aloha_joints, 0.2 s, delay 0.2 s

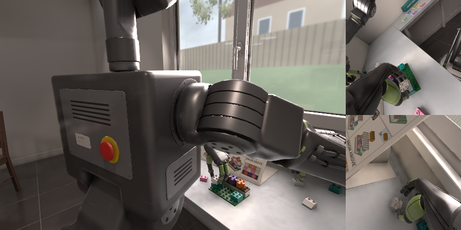R joints 52 47 -55 67 69 -49 -7, 612 -342 806, 0 0 -100, 95 32 0, 44, tips 15 18 124, 24 77 125, 7 76 125, -10 40 66, -22 39 60. L joints 69 18 -90 86 98 -55 -50, 402 -63 813, 1 0 -100, 33 94 0, 26, tips 15 -28 124, 23 -68 125, 5 -68 124, -10 -43 56, -22 -42 51. Torso joints 406. Base. Camera -236 -300 1234, 80 56 -22, 56 -82 -3
[1.208, 0.310, -1.571, 1.504, 1.705, -0.965, -0.875, 0.27, 0.015, -0.028, 0.124, 0.023, -0.068, 0.125, 0.005, -0.068, 0.124, -0.010, -0.043, 0.056, -0.022, -0.042, 0.051, 0.914, 0.816, -0.955, 1.174, 1.201, -0.856, -0.120, 0.46, 0.015, 0.018, 0.124, 0.024, 0.077, 0.125, 0.007, 0.076, 0.125, -0.010, 0.040, 0.066, -0.022, 0.039, 0.060, 0.406, 0.000, 0.000, 0.000]

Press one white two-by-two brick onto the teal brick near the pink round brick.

[1.199, 0.296, -1.570, 1.478, 1.710, -0.970, -0.899, 0.11, 0.018, -0.059, 0.111, 0.021, -0.055, 0.121, 0.005, -0.053, 0.118, -0.010, -0.043, 0.056, -0.021, -0.041, 0.052, 0.914, 0.815, -0.955, 1.173, 1.202, -0.855, -0.120, 0.45, 0.015, 0.017, 0.124, 0.024, 0.077, 0.125, 0.007, 0.076, 0.125, -0.010, 0.040, 0.066, -0.021, 0.039, 0.059, 0.406, 0.000, 0.000, 0.000]
